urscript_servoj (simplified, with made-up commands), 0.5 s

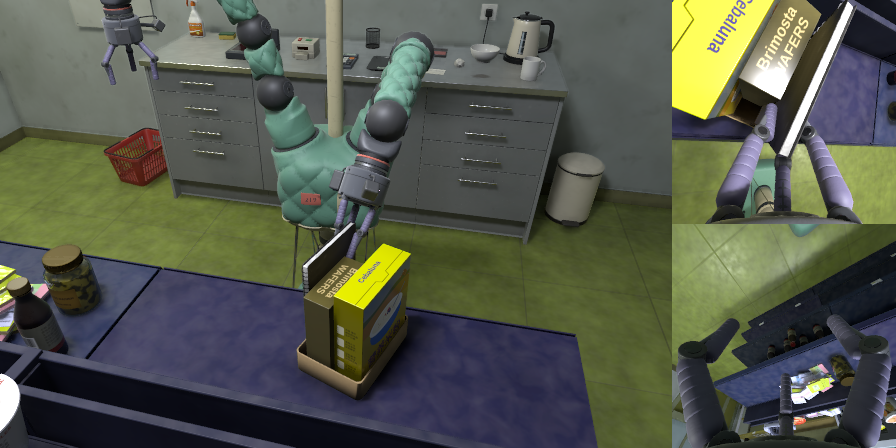R joints 17 -7 9 81 -19 91 -19, 375 -436 322, 0 0 -100, 0 100 0, 102. L joints -3 31 27 42 -6 44 -143, 797 166 182, 58 -23 -78, 43 -73 53, 21. Torso joints 265. Camera 1507 288 743, -80 -15 -57, -18 98 -1
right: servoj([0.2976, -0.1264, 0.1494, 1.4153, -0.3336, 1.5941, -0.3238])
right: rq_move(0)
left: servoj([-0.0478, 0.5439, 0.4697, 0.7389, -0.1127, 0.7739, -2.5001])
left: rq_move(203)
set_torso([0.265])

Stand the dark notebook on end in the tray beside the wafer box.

left: servoj([-0.0391, 0.5358, 0.4929, 0.7586, -0.1071, 0.7323, -2.5091])
left: rq_move(255)
